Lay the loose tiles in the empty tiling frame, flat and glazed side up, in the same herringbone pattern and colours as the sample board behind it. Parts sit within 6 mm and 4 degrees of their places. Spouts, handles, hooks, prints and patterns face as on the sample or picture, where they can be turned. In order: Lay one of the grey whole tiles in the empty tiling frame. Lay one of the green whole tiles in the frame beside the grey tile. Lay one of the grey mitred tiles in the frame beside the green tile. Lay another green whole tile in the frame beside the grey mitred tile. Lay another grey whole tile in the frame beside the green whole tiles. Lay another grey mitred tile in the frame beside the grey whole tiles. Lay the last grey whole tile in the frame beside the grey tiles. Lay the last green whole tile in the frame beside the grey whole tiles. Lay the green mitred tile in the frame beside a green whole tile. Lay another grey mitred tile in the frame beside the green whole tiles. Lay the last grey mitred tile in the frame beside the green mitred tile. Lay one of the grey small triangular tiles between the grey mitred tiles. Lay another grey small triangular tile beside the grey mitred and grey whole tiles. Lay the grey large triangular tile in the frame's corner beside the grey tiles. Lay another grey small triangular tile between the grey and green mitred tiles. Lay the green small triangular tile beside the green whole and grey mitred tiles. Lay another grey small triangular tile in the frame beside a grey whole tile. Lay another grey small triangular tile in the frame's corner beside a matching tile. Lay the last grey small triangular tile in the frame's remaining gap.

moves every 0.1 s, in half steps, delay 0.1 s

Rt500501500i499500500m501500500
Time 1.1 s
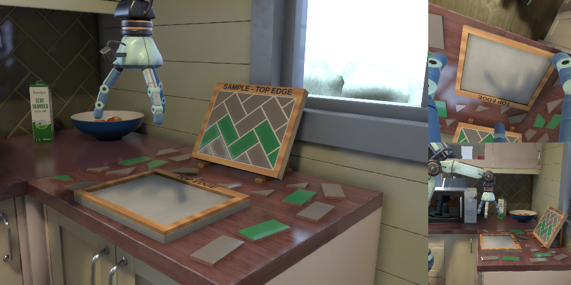C513 R461528454500600500442500582142t500418647i571541647m429541647e400453392

R504498497t500512500i490494500m510494500
R508496493501500498500
R520498484504502497500t500511499i491495499m509495499
R534500471506502497500t500507499i491495499m509495499
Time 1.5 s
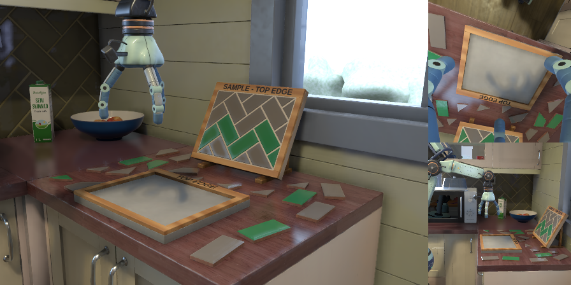C513 R462527453500600501442500582126t500429647i561535647m439535647e400453392

R549506461507502495500t500506500i490495500m510495500
R558512454508504493500t500505500i490494500m510494500
R560520451511504492500t500506500i489494500m511494500
R560526451511504492500t500507500i490494500m510494500
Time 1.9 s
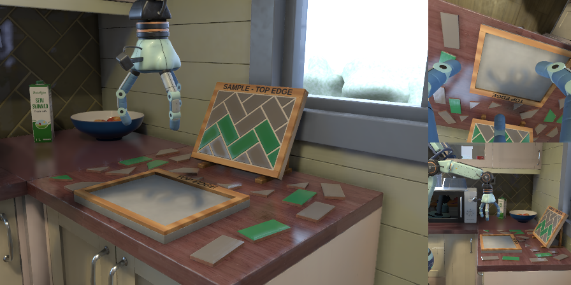C513 R473529444504600507444496583105t500436647i551530647m449530647e401453389

R556532453509504491500t500508500i490494500m510494500
R557536456509504491500t500508500i490494500m510494500
R553542459509504491500t500508500i496497500m504497500
R550550459509504491500t500509500i496497500m504497500
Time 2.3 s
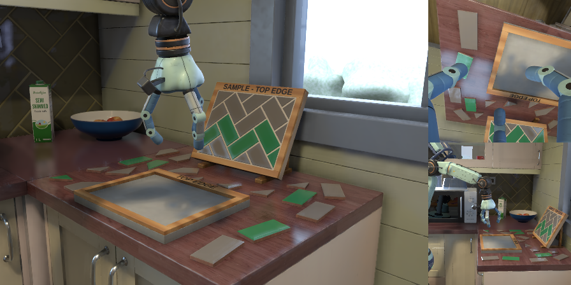C513 R486536435509598515446492584080t500446646i539523647m461523647e403453388

R546554464509504491500t500510500i497498500m503498500
R542558466509504491500t500503500i494497499m506497499
R538564469509504491500t500515498i478488494m522488494
R532568472509504491500t500506499i493496499m507496499
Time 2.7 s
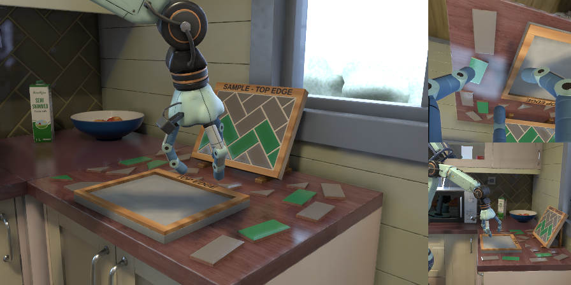C513 R496549427515596522448489585067t500455647i534520646m466520646e409455387

R527574476507504492500t500519496i482490494m518490494
R523576483506502494500t500497501i512507503m489507503
R516572488m488507503
R509566491501502498500
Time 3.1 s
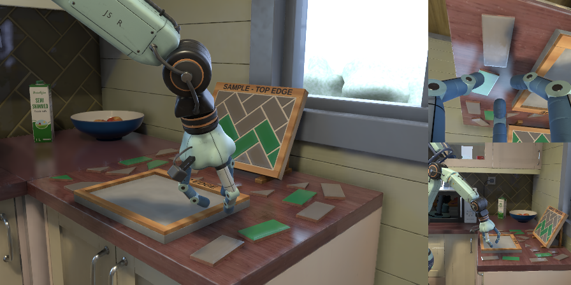C513 R502565423520594527449487585045t500466645i525515644m475515644e416458388

R505550496t500496501
R503534499i502501500
R502516501
R500506500
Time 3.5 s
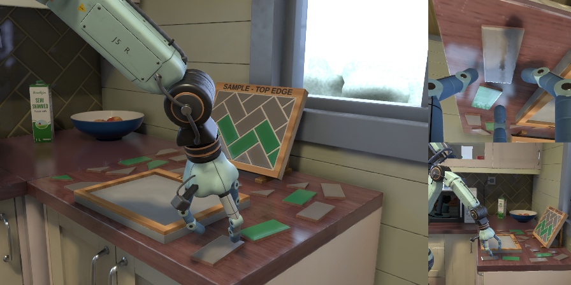C513 R503574422520594527450487585066t500459647i535521647m465521647e422462389

hold
hold
R500500500
R500508500
R500516500
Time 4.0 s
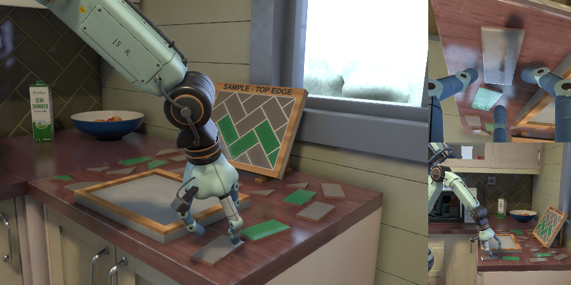C513 R503575422521594527450487586066t500459647i535521647m465521647e422462389

R500520500
R500520500
R500518500
R500512500
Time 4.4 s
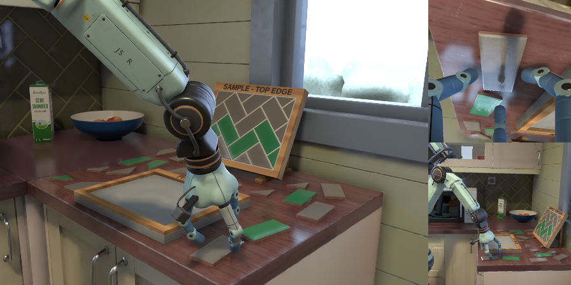C513 R503579422520594527450487586066t500459647i535521647m465521647e424463389

R500506500
hold
hold
Rt500506500i495497500m505497500
Rt500512500i490494500m511494500
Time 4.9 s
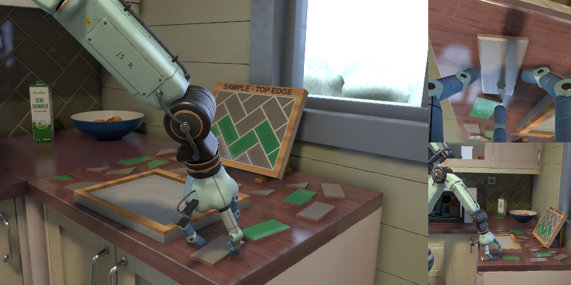C513 R503580422521594527450487586066t500459647i535521647m465521647e425464390

Rt500512500i490494500m511494500
Rt500502500i499499500m502499500
Rt500505498i494496498m506496498
Rt500509497i489493496m510494496
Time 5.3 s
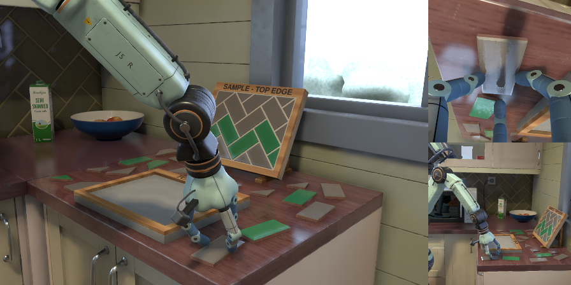C513 R503580422521594527450487586047t500469647i528516647m473516647e425464390

R500500500
R499490502
R499474506500498500500i492492497m502499499
R494456522500488500500
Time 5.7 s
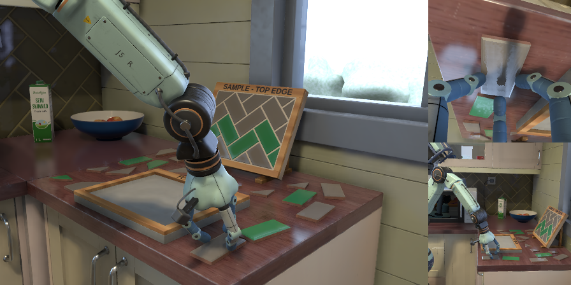C513 R503579422520594527450487585037t500470646i524518646m483510643e425464390

R490444543500478500500
R486450570500468500500
R480464592500462500500
R478482605501458498500
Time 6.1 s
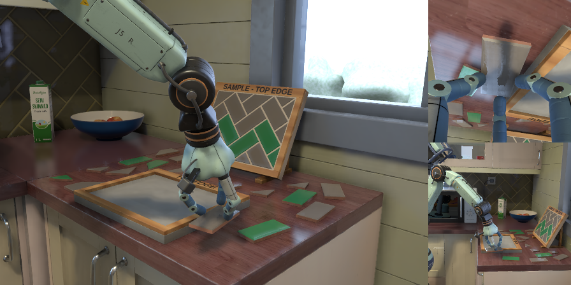C513 R500568434515594530435487575037t500471646i524519646m483510643e421461391

R476494608501458498500
R474500607500458500500
R477500606500458500500
R480502597503462499500
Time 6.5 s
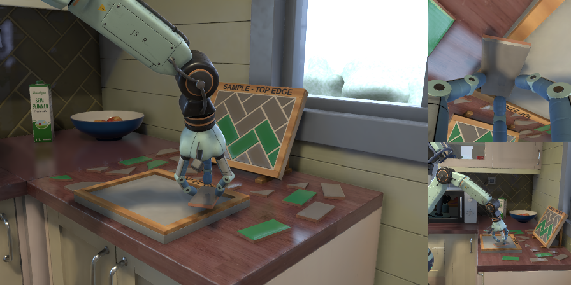C513 R494567457506594533414488550037t500471646i523519646m483510643e423465398

R483504580503468499500
R487508552502478501500
R493514528500488500500
R499510511
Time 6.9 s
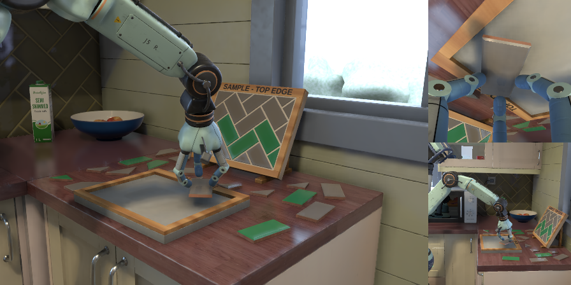C513 R490568472499594534406487531037t500471646i523519646m483510643e426470406

hold
R500500500
R500500500502500501500
hold
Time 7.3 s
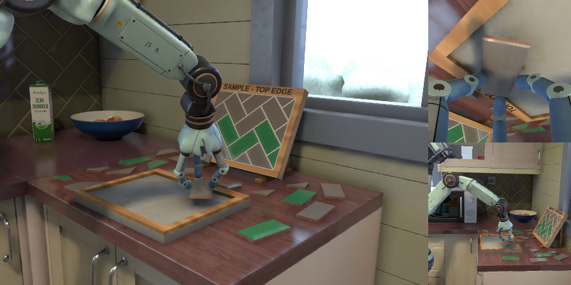C513 R490569473499594534406488531037t500471646i523519646m483510643e427471407

hold
R497506498497498496500
R497512498496496495500
R497516498497496496500
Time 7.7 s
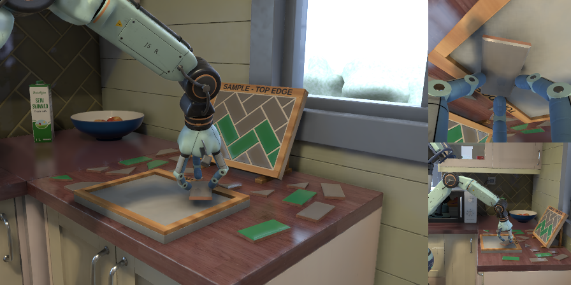C513 R490570473499594533405489530037t500471646i523519646m483510643e427471407

R498518499
R500516500
R500512500
R502510501
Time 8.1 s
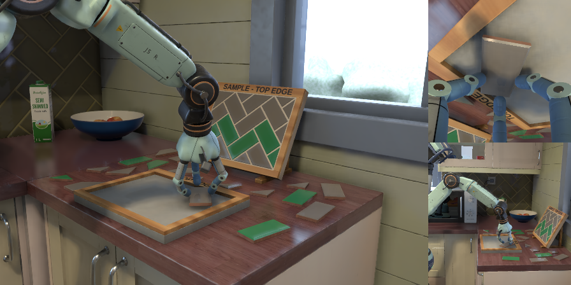C513 R490574473500595533405490528037t500471646i523519646m483510643e427472407

R504508500
hold
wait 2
R500498500t500506498i495493498m498501501
R500496500t500499499i501497499m492505502
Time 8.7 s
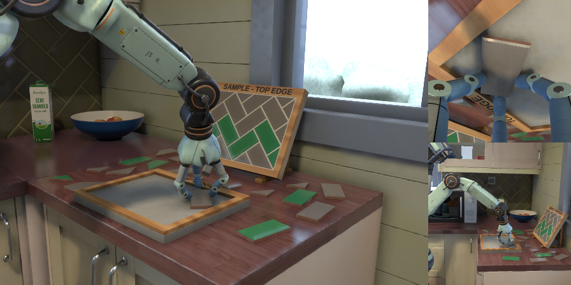C513 R490575473500595533405490529037t500471646i523519646m483510643e428473408

R500492500t500491500i509501500m484509503
R500488500t500489501i511503501m483509503
R503482499t500490501i511503501
R506474494500502500500t500495500
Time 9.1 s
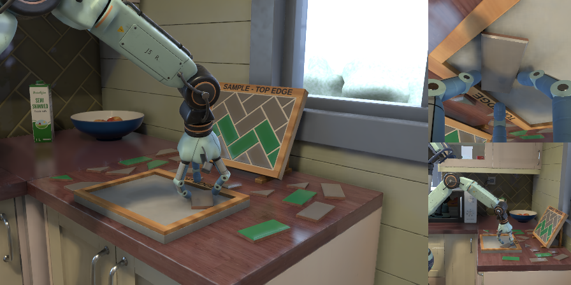C513 R490573473500595533405490528058t500462647i531520646m468518646e428472408

R521462479500518500500i503500500
R535458467501534503500
R533470466501532503500
R523488476500522500500
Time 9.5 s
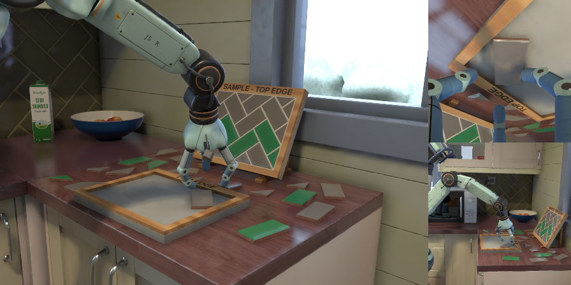C513 R496565468504594533410489543066t500459647i536520647m465520647e426470405

R511498488500512500500
R504500497
hold
hold
hold
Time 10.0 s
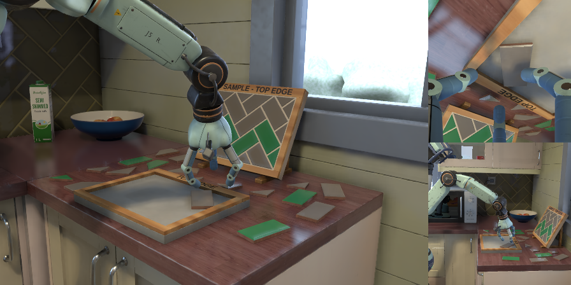C513 R498565466507594532414489550066t500459647i536520647m465520647e426469403

B507498504
B519494511
B533489519
B545485526
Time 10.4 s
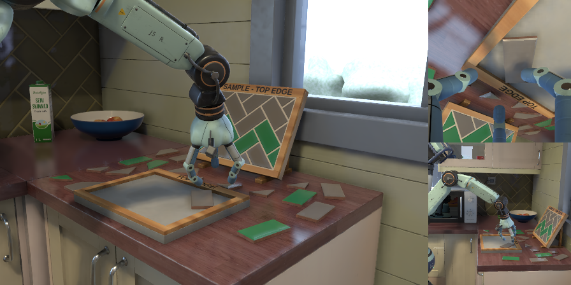C513 R500564470506594533413489548066t500459647i536520647m465520647e429469405

B553483531
B558482533
B559482534
B557482533
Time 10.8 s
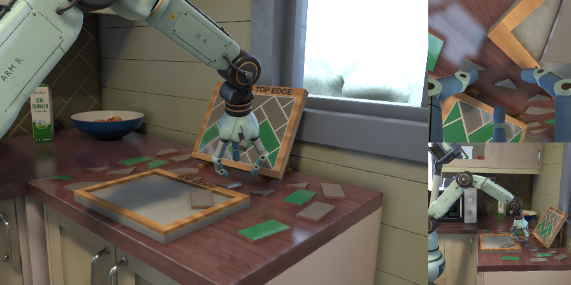C513 R515565488503594533409489539066t500459647i536520647m465520647e448469416

B550484529
B541487524
B530490518
B516495510
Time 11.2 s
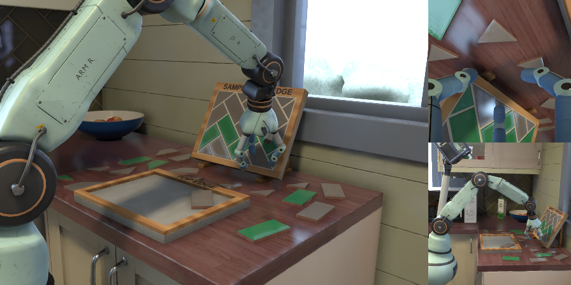C513 R526565506500594533406489532066t500459647i536520647m465520647e466469429

hold
hold
hold
hold
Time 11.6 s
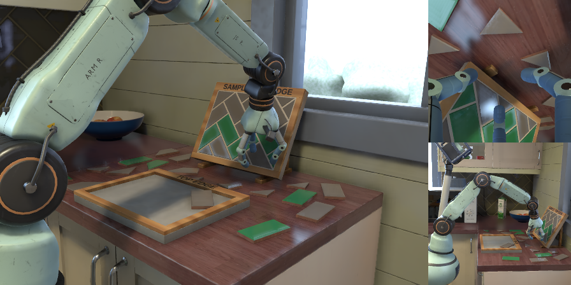C513 R526564508500594533405489531066t500459647i536520647m465520647e469469432

hold
hold
hold
R514498492500510500500
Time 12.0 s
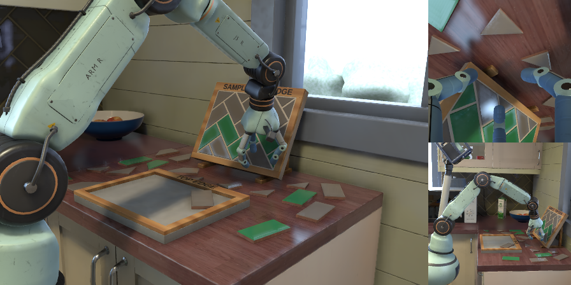C513 R527565508500594533405489531066t500459647i536520647m465520647e469469432

R532496479500524500500
R564498460501546503500
R590508442501566503500
R597528437502576501500
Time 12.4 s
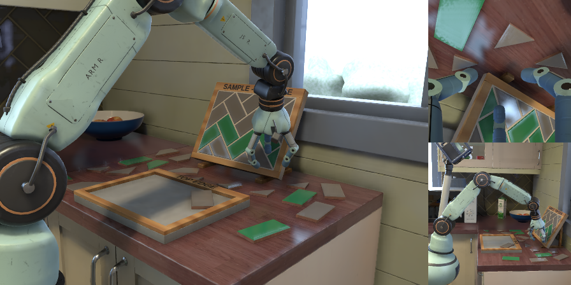C513 R537564502507594532416488553066t500459647i536520647m465520647e471469430

R589546444502572501500
R559548464502548501500
R528540483500522500500
R508522493
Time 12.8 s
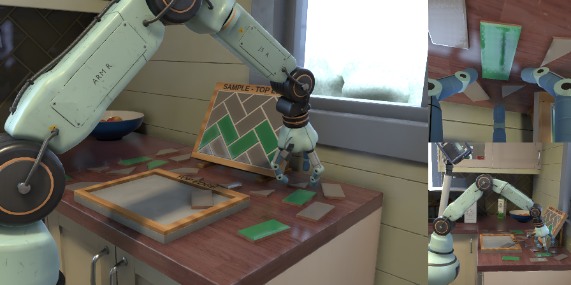C513 R553573492519594528446486583066t500459647i536520647m464520647e477473429

R501508498501502498500
hold
R500500500
hold
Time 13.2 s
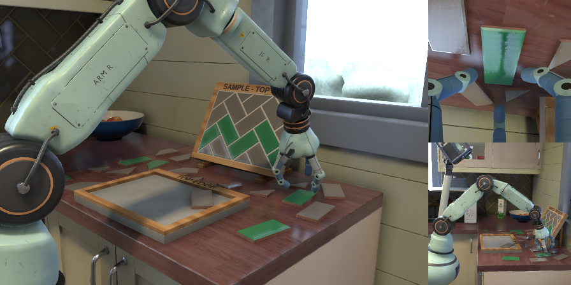C513 R554575491520594528448486584066t500459647i536520647m464520647e478474430

R500508500
R498514499497500501500
R498518499
R499520502
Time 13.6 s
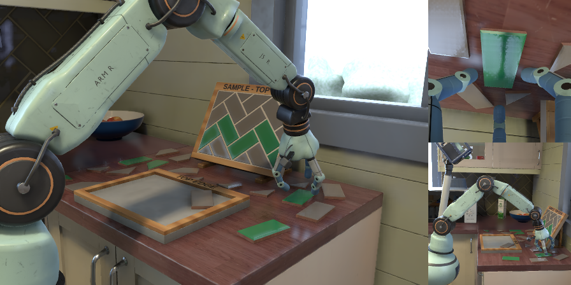C513 R553577491519594527448487584066t500459647i536520647m464520647e479475430

R499518502
R500512500
R500506500
hold
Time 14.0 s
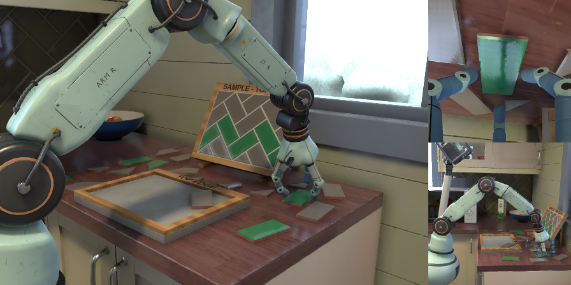C513 R553580491519594527448487584066t500459647i536520647m464520647e480476431

hold
Rt500506500i495497500m506497500
Rt500512500i489494500m511494500
Rt500512500m511494500
Rt500501500i498499500m502499500
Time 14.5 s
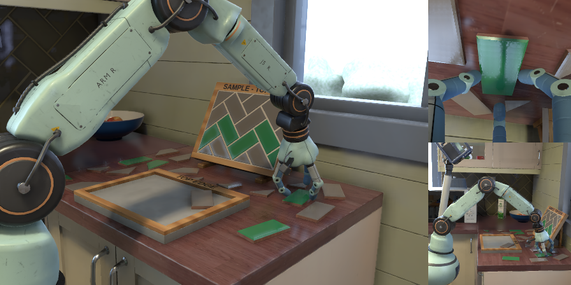C513 R553581491519594527448487584052t500466647i530517647m471517647e480476431

Rt500501499i496498498m503499498
Rt500508498i490494497m509495497
R500500500t500510498i489493497m511494497
R498488499m508495498
R495474497
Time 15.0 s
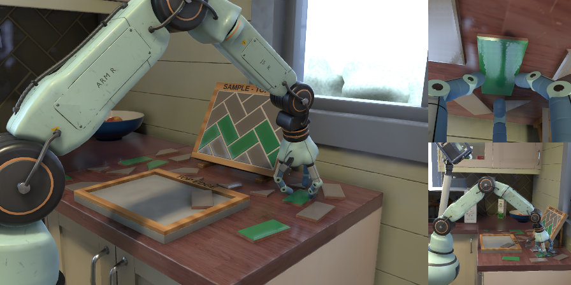C513 R553580491519594527448487584040t500470646i525517646m480512645e480476431

R476454489500492500500
R455442482500484500500
R429446472501478498500
R407462462500474500500
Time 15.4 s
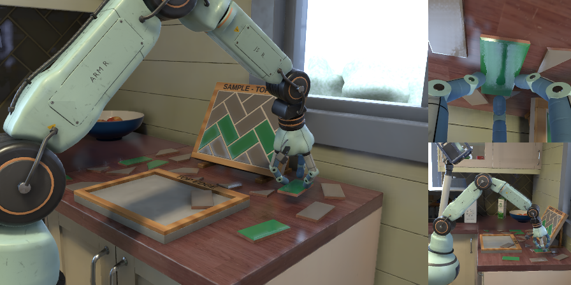C513 R548572489518594528443487581037t500470647i524518647m483509644e474470427

R394480456500472500500
R392494456500470500500
R391500457497470501500
R391502457497472501500
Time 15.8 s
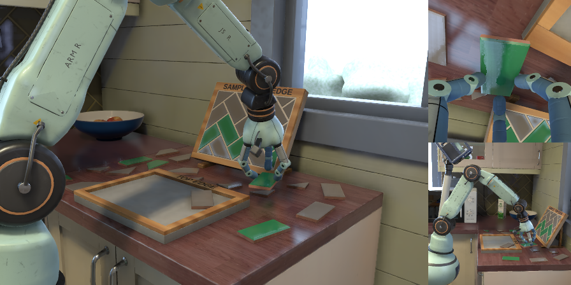C513 R527566480513594532428487568036t500470647i523518647m483509644e460458418

R389502456499470502500
R388502454499470502500
R392502456499472502500
R391502457500470500500
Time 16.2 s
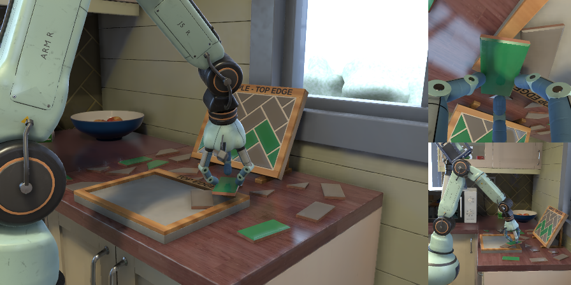C513 R503566470507594533415488551036t500470647i523518647m483509644e446451408

R401502460500472500500
R417504467499478502500
R445510479499484502500
R472514489
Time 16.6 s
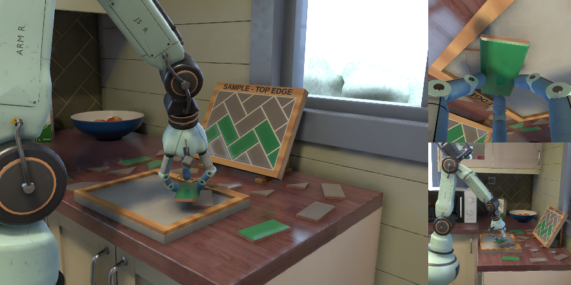C513 R482567462501594534407488534036t500470647i523518647m483509644e433448398

R489512496499496502500
hold
hold
hold
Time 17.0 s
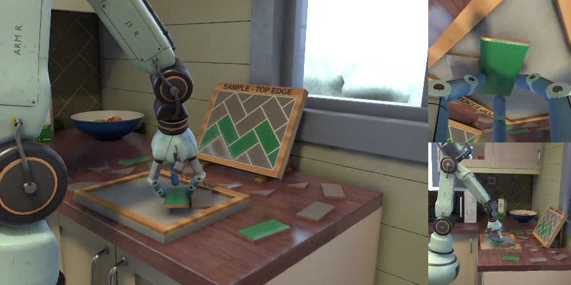C513 R478569460499594534405488530036t500470647i523518647m483509644e433448398

R501504498
R501508498
R501510498
R500512500
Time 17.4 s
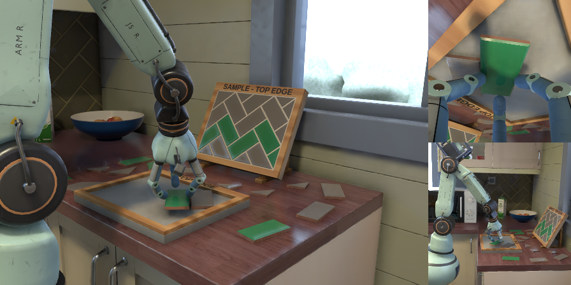C513 R478570460499594534405488530036t500470647i523518647m483509644e433448398

R500512500
R500512500
R504508497500502500500
R505504496
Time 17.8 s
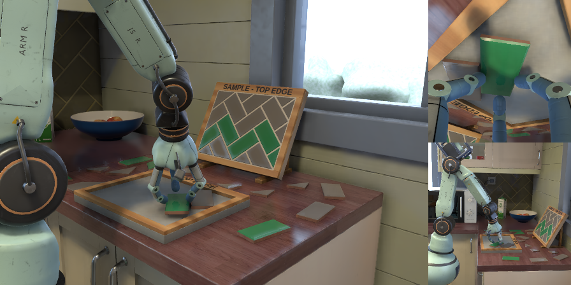C513 R478573460499594534405488530036t500470647i523518647m483509644e435449400

R504500497
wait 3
Rt500506498i495493497m498501500
R500496500t500499499i501497499m492505502
R500492500t500492500i509501500m484509503
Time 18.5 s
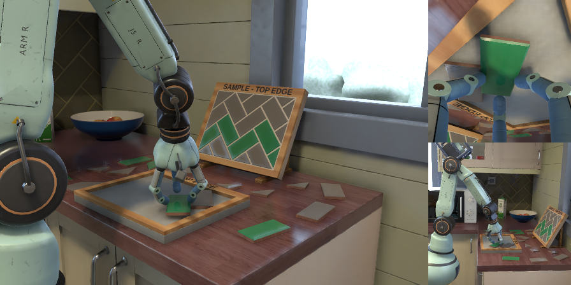C513 R479573459499594534406488531037t500470647i523518647m483509644e436449400

R500488500t500489500i512503500m483510503
R500484504499500502500
R498478515498504503500
R497478542491512504500
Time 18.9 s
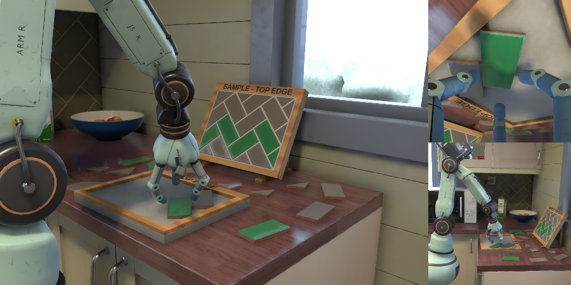C513 R479571460499594534406487531061t500460646i533520646m467519647e434448399

R497484571485522506500
R494492597481528510500
R494496613479532513500
R495498619480534516500
